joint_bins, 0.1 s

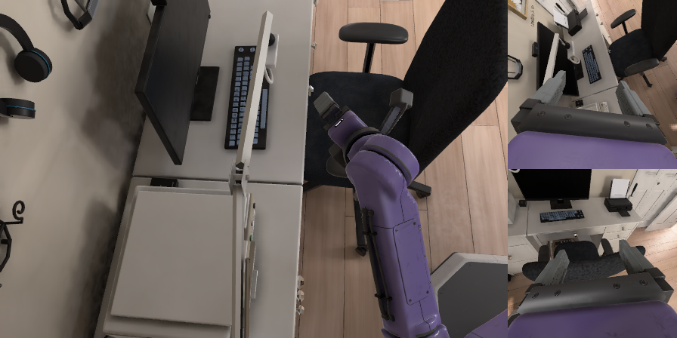R joints 151 93 50 129 67 55 -14, 525 -288 1211, 81 35 -46, 51 -80 30, 94. L joints 127 82 90 105 83 85 -80, 523 347 1315, 69 -39 -61, -72 -28 -63, 94. Torso joints 791. Camera 243 690 2007, 40 -21 -89, -63 -77 -10

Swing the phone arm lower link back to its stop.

128 128 128 128 128 128 128 255 128 126 126 133 112 124 135 255 128
